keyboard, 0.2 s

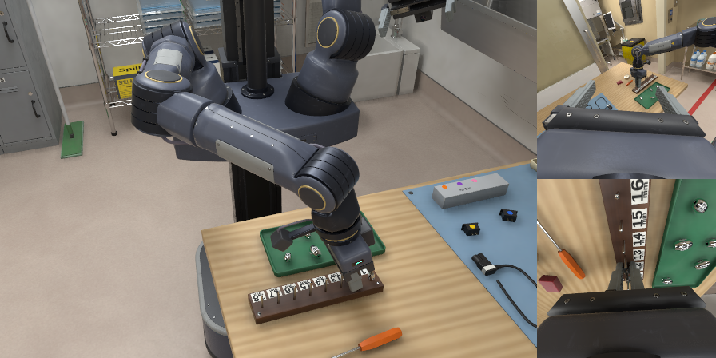R 123 594 522, 24 97 7, -29 0 96, 11. L 264 293 874, -31 20 -93, -87 34 36, 110. Camera 625, -1 60 80, 100 2 0

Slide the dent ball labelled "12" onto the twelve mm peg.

R> z14
